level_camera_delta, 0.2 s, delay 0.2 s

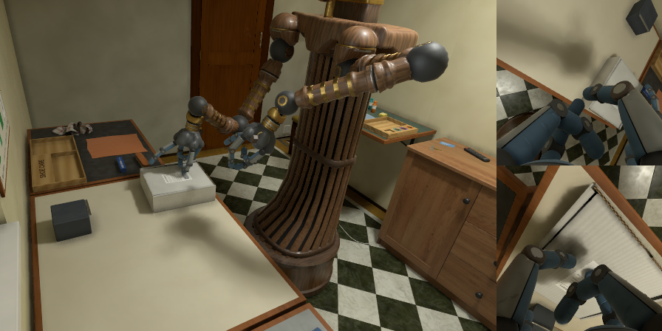R -226 713 1289, -21 97 -10, 46 1 -89, 27, tips 0 -20 172, -26 0 114, 0 27 179, -140 0 161. L 13 557 1044, -52 85 -7, -77 -50 -41, 4, tips 0 22 177, -26 0 113, -1 -2 174, -139 0 161. Base. Camera 1568, 4 47 88, 100 -9 0

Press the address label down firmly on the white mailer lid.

R502510503501500500502t500498502i501500500m503501501r500500500 L500500500500500500499t500500500i500500500m500499500r499500499 B500500500
